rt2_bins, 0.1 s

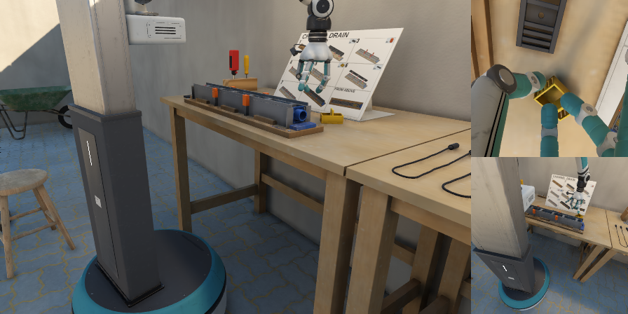R 473 -403 959, 0 1 -100, 53 -85 -1, 24, tips 0 -20 147, 109 -35 133, 11 16 147, -12 16 147, -113 -36 129. Base. Camera -463 -1005 1100, 64 69 -34, 73 -69 -1

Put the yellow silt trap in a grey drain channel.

0 129 112 127 128 129 134 217 128 128 128 128 128 128 128 128 128 128 128 128 128 128 128 128 128 128
